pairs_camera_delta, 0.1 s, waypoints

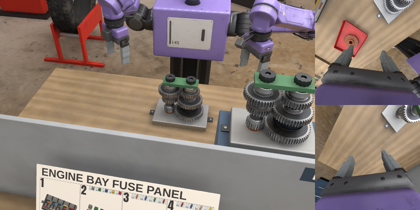R -146 -184 1157, 1 75 66, 65 50 -57, 80. L 326 -123 1081, 1 75 66, -41 -60 69, 80. Base. Camera 1662, -1 -75 -66

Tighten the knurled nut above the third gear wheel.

done
